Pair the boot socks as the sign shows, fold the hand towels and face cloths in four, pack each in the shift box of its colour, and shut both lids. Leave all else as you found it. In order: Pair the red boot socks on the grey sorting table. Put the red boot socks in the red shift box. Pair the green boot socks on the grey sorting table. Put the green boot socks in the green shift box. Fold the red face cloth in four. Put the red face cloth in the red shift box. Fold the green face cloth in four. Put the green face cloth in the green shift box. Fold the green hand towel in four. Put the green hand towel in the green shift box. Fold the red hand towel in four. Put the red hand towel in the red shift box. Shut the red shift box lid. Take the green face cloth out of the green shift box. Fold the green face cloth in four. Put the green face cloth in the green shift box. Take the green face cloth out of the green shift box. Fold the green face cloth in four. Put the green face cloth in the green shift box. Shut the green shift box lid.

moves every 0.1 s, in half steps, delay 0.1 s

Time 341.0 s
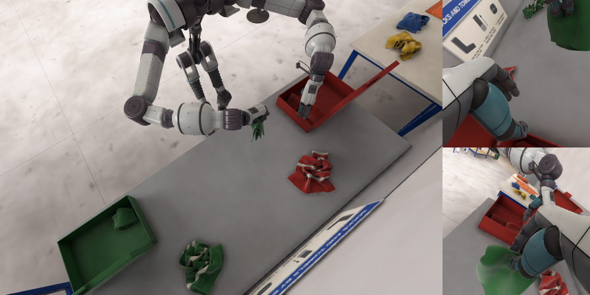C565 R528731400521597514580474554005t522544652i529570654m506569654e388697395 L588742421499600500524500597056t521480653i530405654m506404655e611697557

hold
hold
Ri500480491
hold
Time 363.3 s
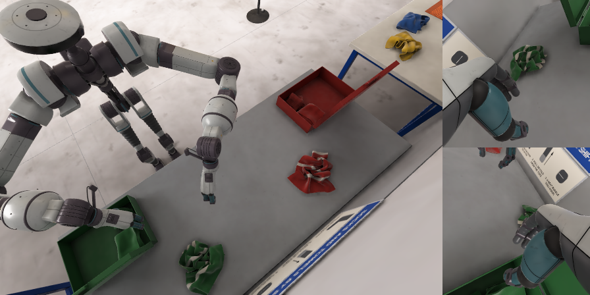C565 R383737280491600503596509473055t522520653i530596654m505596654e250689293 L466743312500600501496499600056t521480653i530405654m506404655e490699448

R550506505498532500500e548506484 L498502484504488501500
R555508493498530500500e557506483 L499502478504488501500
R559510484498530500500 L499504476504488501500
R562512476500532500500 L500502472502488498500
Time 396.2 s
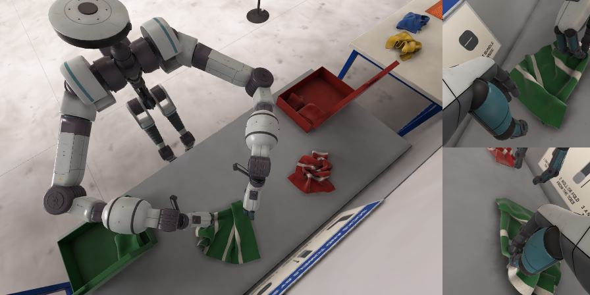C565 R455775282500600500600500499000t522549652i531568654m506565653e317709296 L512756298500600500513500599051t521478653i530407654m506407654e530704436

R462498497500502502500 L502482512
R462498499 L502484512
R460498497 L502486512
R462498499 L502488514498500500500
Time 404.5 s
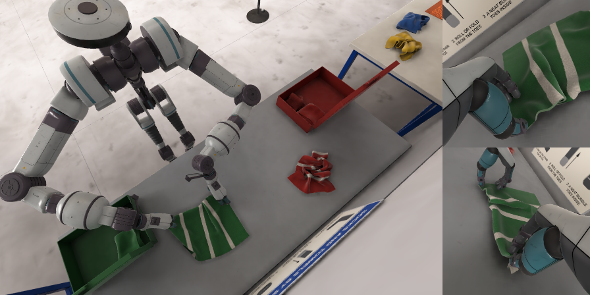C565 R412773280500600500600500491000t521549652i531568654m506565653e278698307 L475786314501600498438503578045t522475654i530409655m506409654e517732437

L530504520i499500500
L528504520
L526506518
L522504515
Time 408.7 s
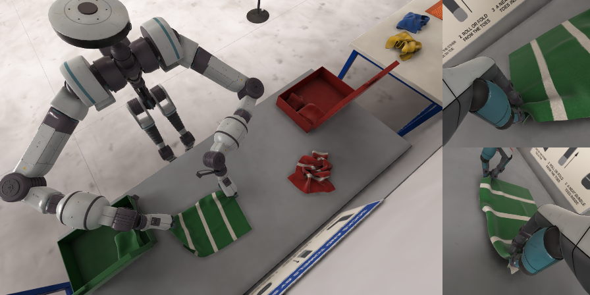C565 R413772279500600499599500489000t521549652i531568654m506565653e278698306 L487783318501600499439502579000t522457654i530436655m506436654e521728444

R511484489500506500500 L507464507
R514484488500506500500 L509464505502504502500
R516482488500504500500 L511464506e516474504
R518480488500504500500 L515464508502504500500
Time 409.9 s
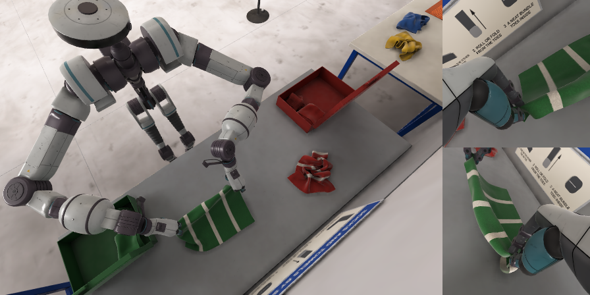C565 R425759272500600500598500481000t521549652i531568654m506565653e289697301 L497761321500600500445500584000t522457654i530436655m506436654e529715449

R523480493500502500500 L520474501500504500500
R519482494 L516480500
R513486496 L512486500
R508494497 L508494499500502500500
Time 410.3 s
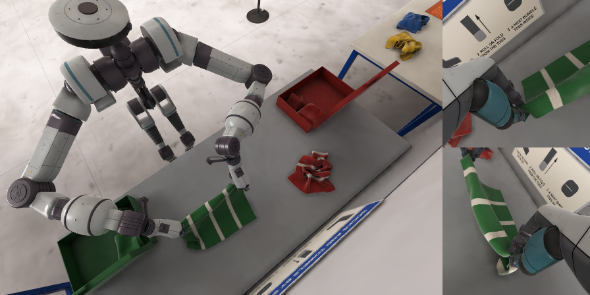C565 R430755270500600500598500480000t521549652i531568654m506565653e293696299 L501756321500600501447500585000t522457654i530436655m506437654e530713450

hold
hold
R498500500500502500500
hold
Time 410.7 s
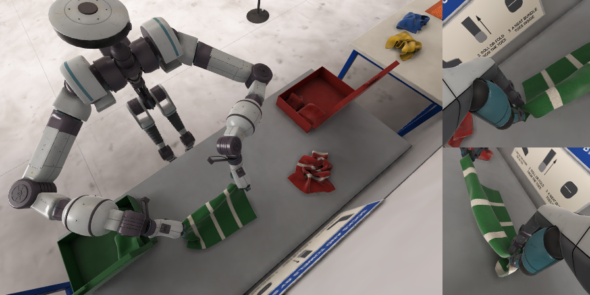C565 R430754270500600499598500480000t521549652i531568654m506565653e293696299 L502755321500600501448500585000t522457654i530436655m506437654e530712451

R500500500
hold
R502496498 L502496498
R507488495 L506488497e504488499
R511478491500502500500 L513476494e506482497
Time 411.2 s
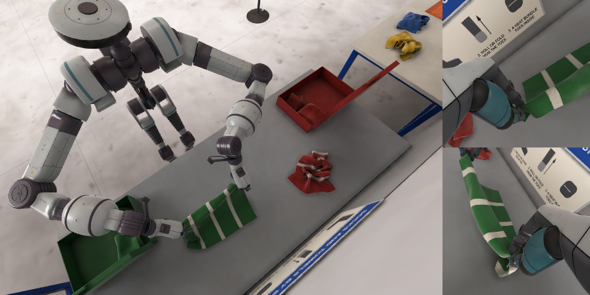C565 R431754270500600500598500479000t521549652i531568654m506565653e294696299 L502755321500600501448500585000t522457654i530436655m506437654e531712450

R513470490500504500500 L517468492e506482497
R518468488500504500500 L519466492e505484495
R520466488500504498500 L519464490e505482495
R520466488500504500500 L519464490500502502500
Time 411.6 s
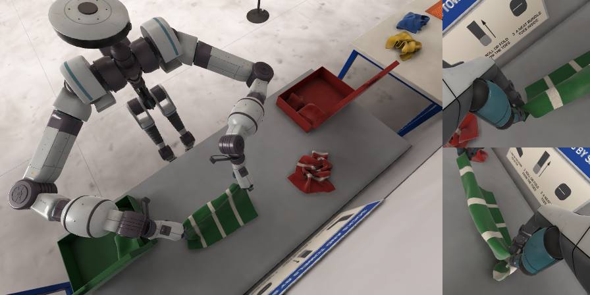C565 R434747267500600500597500477000t521549652i531568654m506565653e297695297 L506748319500600501448500585000t522457654i530436655m506437654e532708449

R518464486500506500500 L521464491
R520466488 L521466491
R520468488500504500500 L521464491
R522466489500504500500 L521466491
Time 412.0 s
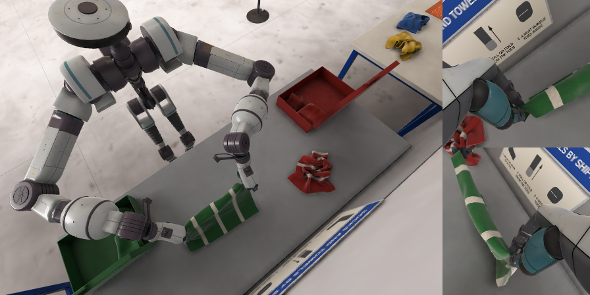C565 R438740265500600500596500474000t521549652i531568654m506565653e302693295 L510740317500600500449499586000t522457654i530436655m506437654e533704448

R520464488500504500500e521482491 L523466491
R519466490500506500500 L521464491498502500500
R521464491 L521464491
R521466491500506500500 L523468493500502500500
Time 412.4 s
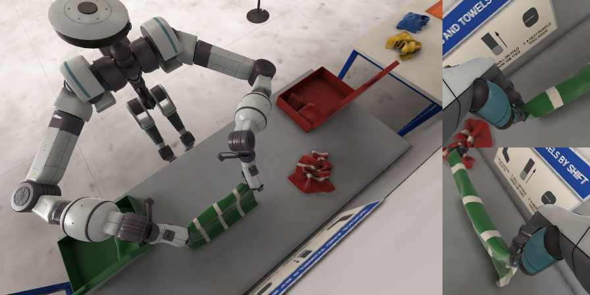C565 R443732263500600500595500470000t521549652i531568654m506565654e307690293 L515733315500600500449500586000t522457654i530436655m506437654e533701447

R522466489500506500500 L523466493
R524466489498506500500 L523464491500502500500e505476493
R521468491498506500500 L525466491
R521466493500506500500 L525466493500502500500i498524489
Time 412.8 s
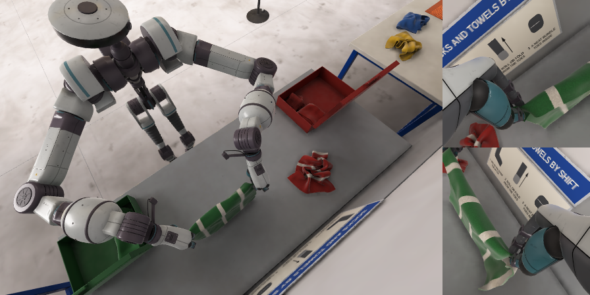C565 R447725260500600500594500466000t521549652i531567654m506565654e312688292 L520726313500600500450500587000t522457654i530436655m506437654e534697445

R523466493500506500500 L525466493
R523468493500506500500 L523468495500502500500
R521472495500506500500 L521474495
R517476496 L517478494500502500500
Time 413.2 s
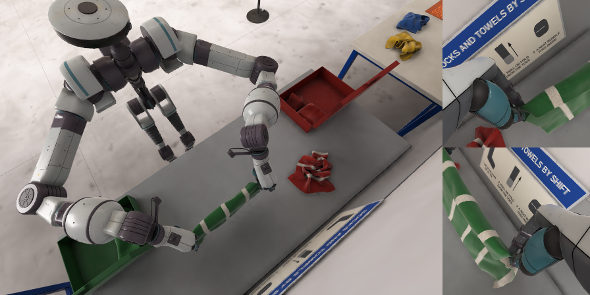C565 R452718259500600500592500462000t521549652i531567654m506565654e318685291 L525719312499600500451500587000t522457654i530436655m506437654e534694444

R513484496498502500500 L512484498
R506490497498502500500 L508490499
hold
L500498500
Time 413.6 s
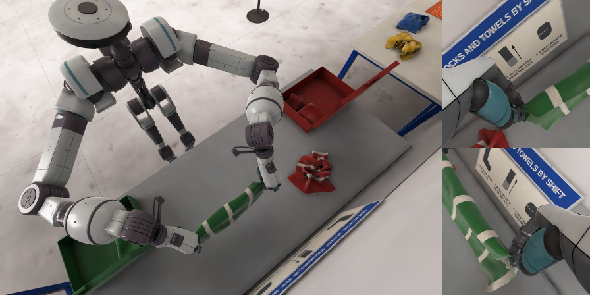C565 R454715258500600500592500460000t521549652i531567654m506565654e320684290 L528716311499600500452500588000t522457654i530436655m506437654e535693444

hold
hold
hold
hold
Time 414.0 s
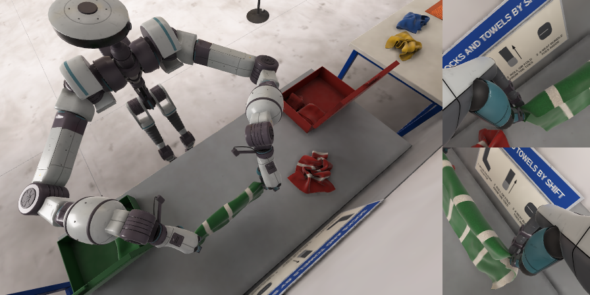C565 R454715258500600499592500460000t521549652i531567654m506565654e320684290 L528716311499600500452500588000t522457654i530436655m506437654e535693444

hold
hold
hold
hold
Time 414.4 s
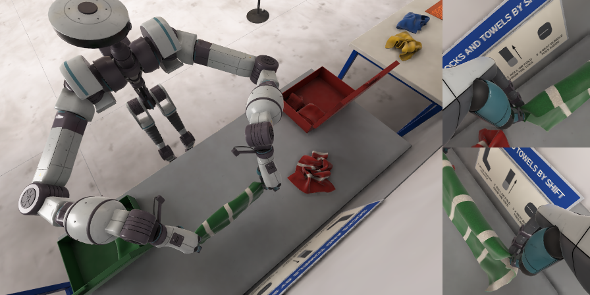C565 R454715258500600499592500460000t521549652i531567654m506565654e320684290 L528716311499600500452500588000t522457654i530436655m506437654e535693444

hold
hold
hold
hold
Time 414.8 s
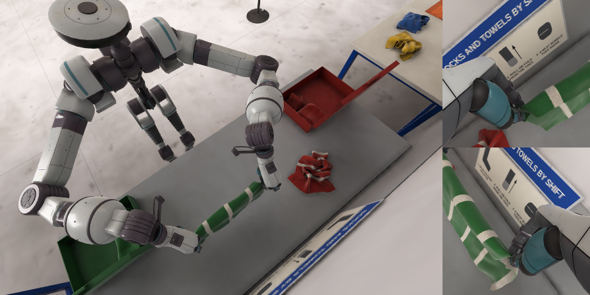C565 R454715258500600499592500460000t521549652i531567654m506565654e320684290 L528716311499600500452500588000t522457654i530436655m506437654e535693444

hold
hold
R502500500502500500500
hold
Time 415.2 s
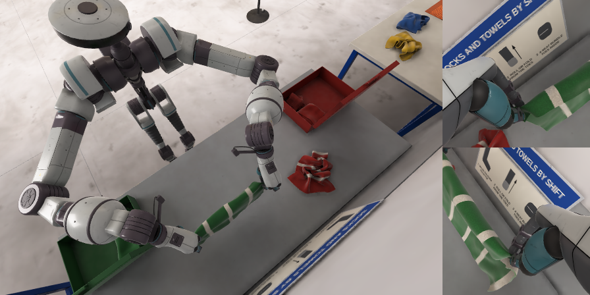C565 R455715258500600500592500460000t521549652i531567654m506565654e320684290 L528716311499600500452500588000t522457654i530436655m506437654e535693444

R500500500500500500500
hold
hold
hold
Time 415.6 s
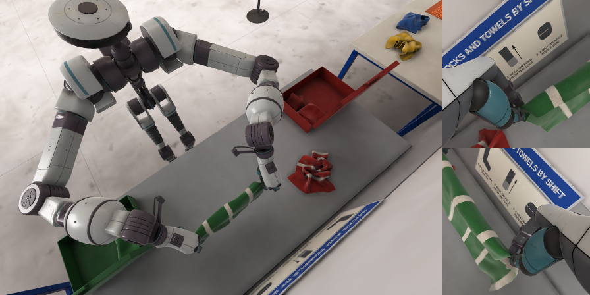C565 R455715258500600500592500460000t521549652i531567654m506565654e320684290 L528716311499600500452500588000t522457654i530436655m506437654e535693444

hold
hold
hold
hold
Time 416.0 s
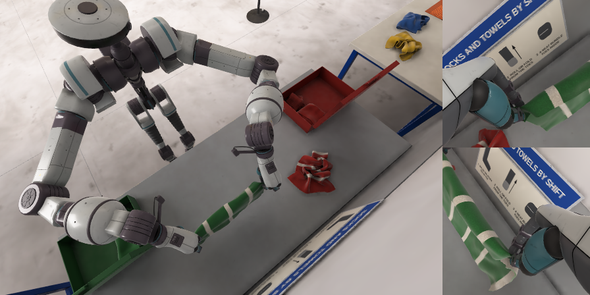C565 R455715258500600500592500460000t521549652i531567654m506565654e320684290 L528716311499600500452500588000t522457654i530436655m506437654e535693444

hold
hold
hold
hold
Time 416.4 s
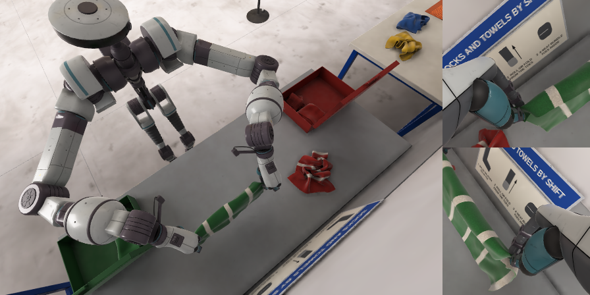C565 R455715258500600500592500460000t521549652i531567654m506565654e320684290 L528716311499600500452500588000t522457654i530436655m506437654e535693444

hold
hold
R500510500e496498499 L500512500
R500524500e494504501 L500524500
R498538502e494512503 L500538502500502498500
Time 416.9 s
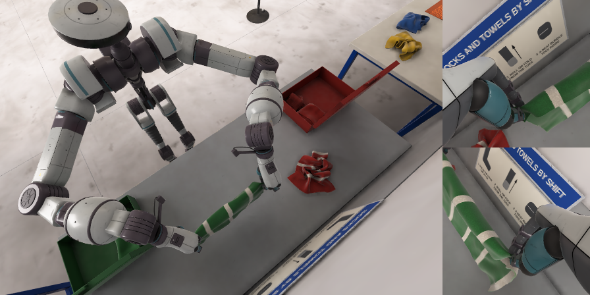C565 R454718258500600500592500460000t521549652i531567654m506565654e320685290 L528718311499600500452500588000t522457654i530436655m506437654e535694444

R498544502 L498544502
R497550504 L496550503
R495552507 L495550507
R490546513 L492544513e501514520
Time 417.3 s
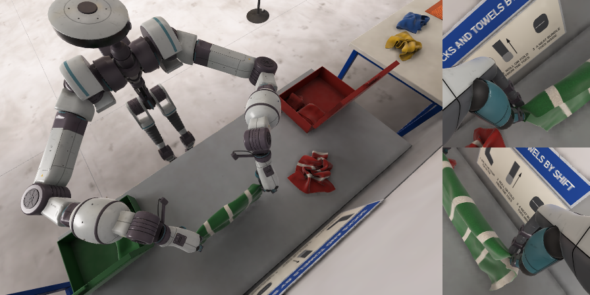C565 R454728259500600500592500460000t521549652i531567654m506565654e318689291 L527728312500600500453500588000t522457654i530436655m506437654e534698446

R485542520 L487542521
R480538526 L482538526
R478536527 L480538528
R480536528 L480538528
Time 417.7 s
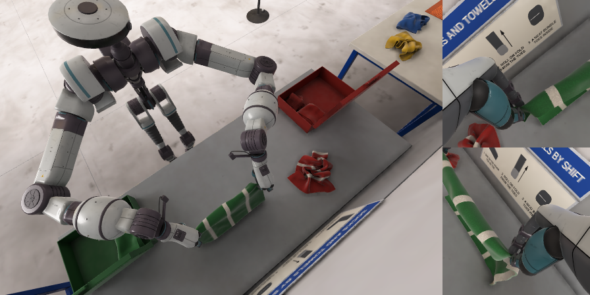C565 R450736264500600500592500460000t520549652i531567654m506565654e313693293 L524737317500600500453500588000t522457654i530436655m506437654e534702452

R480538528502500500500e475508507 L480538528
R480538528 L480538528
R480536528 L480536528
R478536527 L480536530
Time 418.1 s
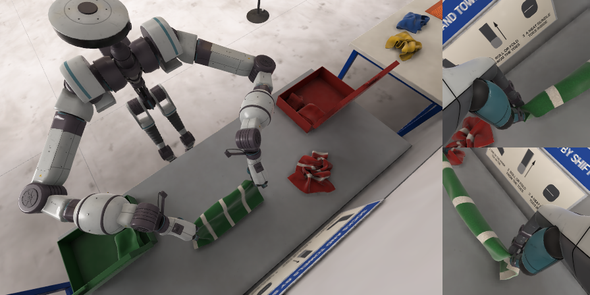C565 R446745270500600501592500460000t520550652i531567654m506565654e307695294 L519745323501600500453500588000t522457654i530436655m506437654e534705458

R478534529 L478534529
R478534531 L478534529e501506526
R478534531 L480534530
R478532531 L480532530
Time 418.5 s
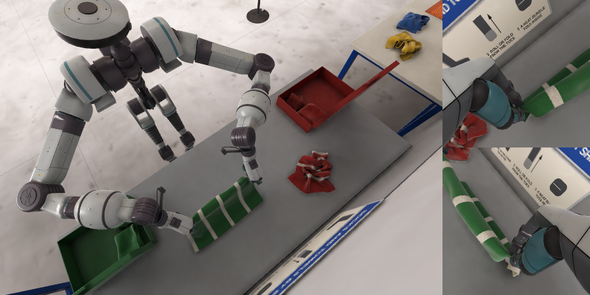C565 R441753278501600501592500460000t520550652i531567654m506565654e302698297 L514753330501600500453500588000t522457654i530436655m506437654e534707464

R478534529 L478532531
R478532531 L475532533
R477530533e477502509 L478532531
R477528533 L476532531
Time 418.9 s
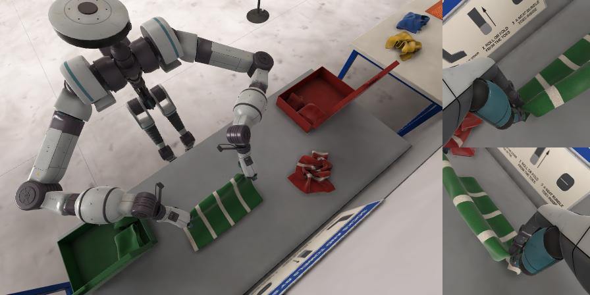C565 R436759284501600501592500460000t520550652i531567654m506565654e296700299 L510759336500600500453500588000t522457654i530436655m506437654e533710470

R476528531 L477530533
R473532533 L477530533
R475528533 L475528533
R475528533500500502500 L475528533
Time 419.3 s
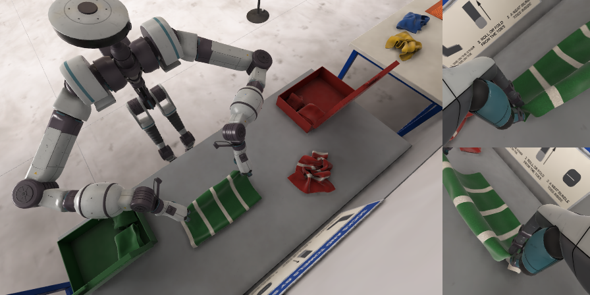C565 R431765290501600501592500460000t520550652i531567654m506565654e291701301 L504766343500600500453500588000t522457654i530436655m506437654e532712475

R475526535 L475526535e499502526
R475524537 L475524535e499500526
R473524535 L473524537e497502526
R473522537 L473522537e496504528
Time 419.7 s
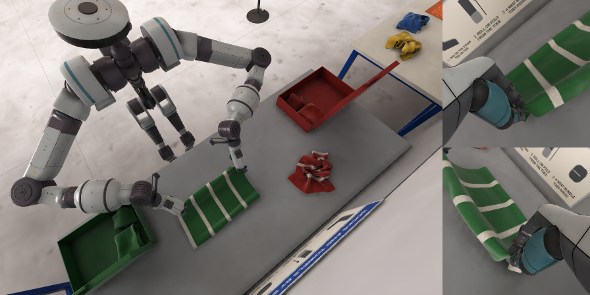C565 R425770298500600500592500460000t520550652i531567654m506565654e286703304 L499771351500600500453500588000t522457654i530436655m506437654e531713481

R473522537 L475522537e497504526
R473520537 L473520537e497504526
R473520537 L473520537e495504526
R475516533 L475518533e495502524
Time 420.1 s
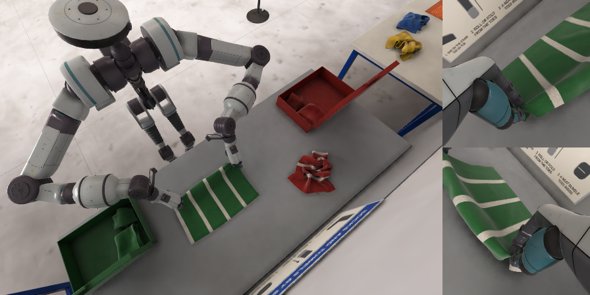C565 R420775306500600501592500460000t520550652i531567654m506565654e281704307 L493775359500600500453500588000t522457654i530436655m506437654e530714487

R478514529 L480516530e497500520
R483512524 L485510522
R490508517 L490506515
L495502507
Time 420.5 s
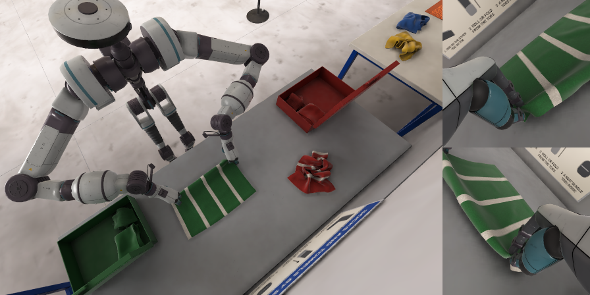C565 R416777311500600501592500460000t520550652i531567654m506565654e278704309 L490778364500600500453500588000t522457654i530436655m506437654e530714490

hold
hold
hold
hold
R500492498 L500494498
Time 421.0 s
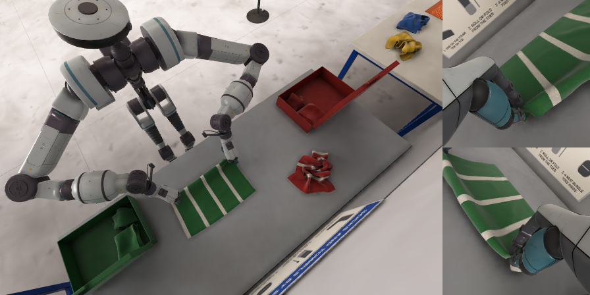C565 R416777311500600501592500460000t520550652i531567654m506565654e278704309 L489778364500600500453500588000t522457654i530436655m506437654e530714490

R503484496500502502500 L503486494502500500500
R507476493501502506500 L505476491506500503500
R509472489503502508500 L510472487507498505500
R512470483503502506500 L512470483506500503500
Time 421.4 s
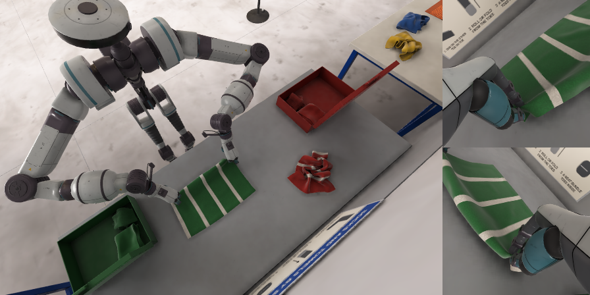C565 R416773310497600501591503459000t520550652i531567654m506565654e280703307 L490774363499600503453497588000t522457654i530436655m506437654e531713488

R514472484503504506500e522488485 L512472483506500503500
R515474480501504506500e526488483 L513474481506500503500
R515476478501502506500t505528488 L515476478508500503500
R517482478503502506500 L517480478508500503500
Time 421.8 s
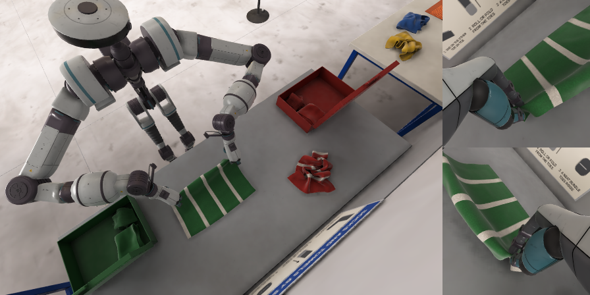C565 R419768306493600503590508457000t520550652i531567654m506565654e285701304 L493769359497600507453492588000t522457654i530436655m506437654e532711483

R520482474503502506500m500491496 L518480474506500503500
R520484474503502506500i498480491 L518486474505500505500
R520486474503502506500 L520488474505500505500
R520490474503502504500t505522490 L520490474506500503500
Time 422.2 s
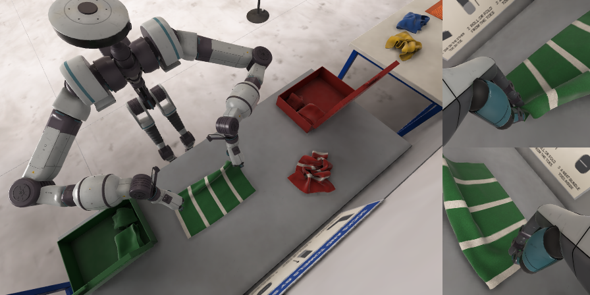C565 R423764300487599506589514456000t519556650i529565653m506563653e291700301 L497765353493599512453486587000t522457654i530436655m506437654e533710477

R517496478501502504500 L515494478e503492474
L508498487502500500500
hold
hold
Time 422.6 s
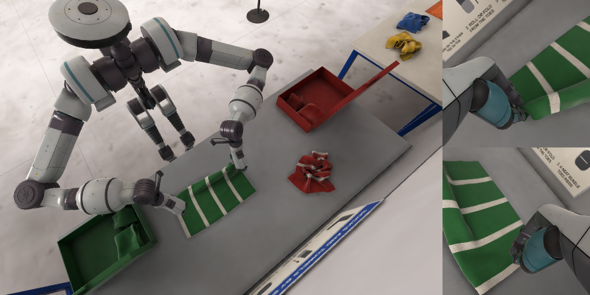C565 R426763297485599507588516455000t519556650i529565653m506563653e294700300 L499764350493599514453484587000t522457654i530436655m506437654e533709473

hold
R500500500 L500500500
hold
hold
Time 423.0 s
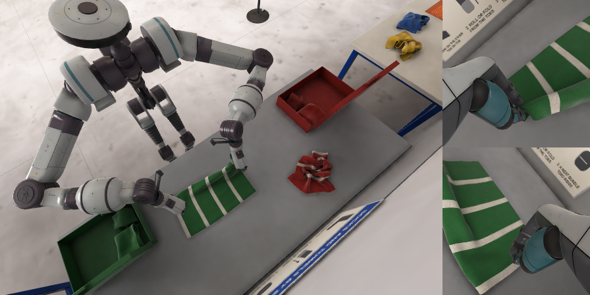C565 R425763298486599507588516455000t519556650i529565653m506563653e294700300 L499764350493599514453484587000t522457654i530436655m506437654e533709474

R500500488500504498500 L495504505498500500500
R499498476498510498500t505513494i500490495m501499498 L490508513496500497500
R498496466497516496500t503492501i501508500m500509501 L485514520494500497500
R500496458495518493500t503476503i501520501m499525503 L482518526494500497500
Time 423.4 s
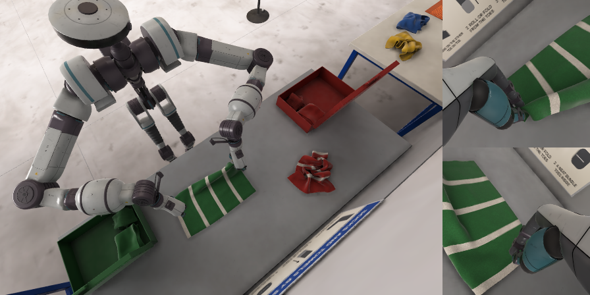C565 R426763293488599507585514449000t519556650i530567653m506565653e294701300 L497765352494599511453487587000t522457654i530436655m506437654e533710476

R500498454495520493500t503474504i500518501m500521502 L480522528492502497500
R498498451495520493500t500475502i500518501m500515500 L480524528492500497500
R498500451495520493500m501508499 L480526530492500497500
R498502453495520493500 L480528528495500495500
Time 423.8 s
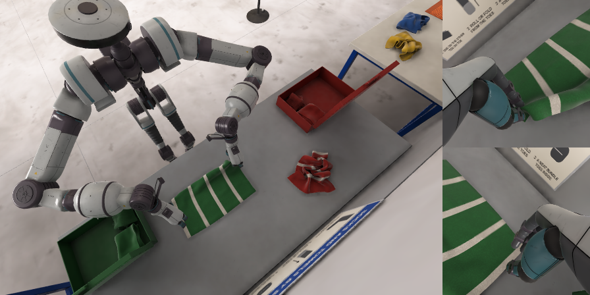C565 R426762284493600505578509439036t522529653i530587654m506586654e292701301 L494770358496600507452492588000t522457654i530436655m506437654e531712484

R498500455493522493500i500502500 L480530528495500495500
R498500455493522495500 L478532527494500497500
R497500461494518497500 L480532526494500497500
R498500467496514497500e502498498 L485528522
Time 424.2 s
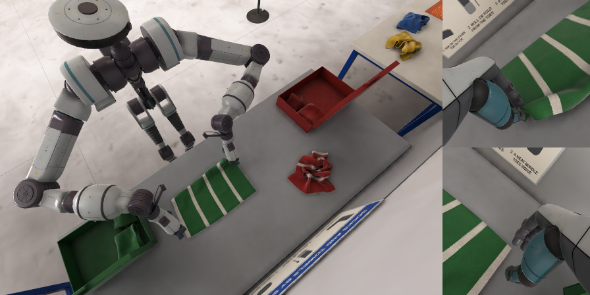C565 R426762274498600502568503427045t521525653i530590654m506590654e293703301 L489776363499600502452497588000t522457654i530436655m506437654e530715490

R499500476496512497500e502496498 L490522517496500499500m500510495
R498500484496508497500 L492514511
R499502492 L495508507
hold
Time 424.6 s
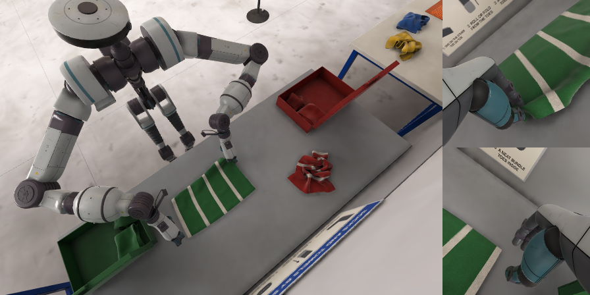C565 R426762270500600500562500422045t521525653i530590654m506591654e293702301 L487780366500600500452500588000t522457654i530436655m505438654e529715492

R500500500
hold
hold
L500488500
L500476500500500498500t502477491i499513494m501500498e508486497
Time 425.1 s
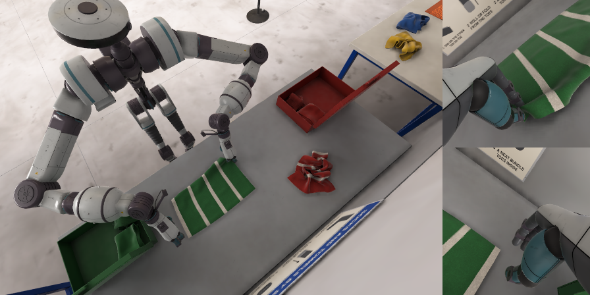C565 R426762269500600500562500422045t521525653i530590654m506591654e293702301 L487780367500600500452500588000t522457654i530436655m505438654e529715492

L504462501500498498500t500500498i500491500m501487500
L508456497500496500500t500516499i500478500m501480500
L518456486500494500500t500521500i500474499m501474501
L525464479500494500500i500479499m500482501
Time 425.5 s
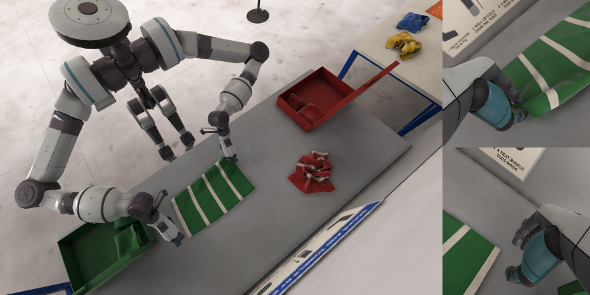C565 R426762269500600500563500422045t521525653i530590654m506591654e293702301 L488772366500600500450501587020t522463653i530423655m506423654e530712491

L532472472500496500500t500508500i500490499
L535476466500496500500t500501500i500498500
L535480466500496500500
L535484466500496500500e505492474
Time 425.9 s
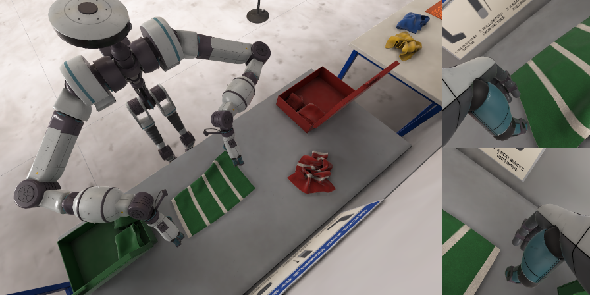C565 R426762269500600500563500422045t521525653i530590654m506591654e293702301 L495766360500600500447500585047t522476653i530408654m506409655e532711487

L535490464500496500500i500501500
L535492462500496500500
L535496464500496500500
L537494463
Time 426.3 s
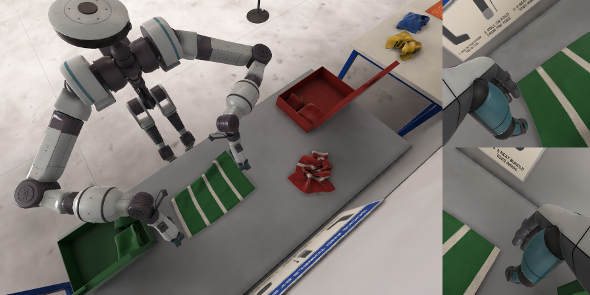C565 R426763269500600500563500422045t521525653i530590654m506591654e293702301 L503764352500600500445500584046t522475653i530409654m506409655e532711481

L535496462498496500500
L533496462
L533498462500496498500e502498470
L533498462
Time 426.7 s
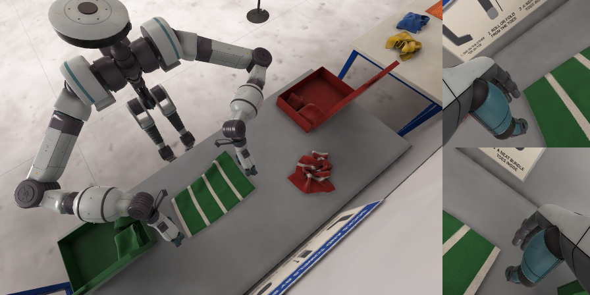C565 R426762269500600500563500422045t521525653i530590654m506591654e293702301 L510763344500600500443500582046t522475653i530409654m506409655e532711475

L531498464500498500500
L526500469498498500500
L519498476498498500500
L512500485
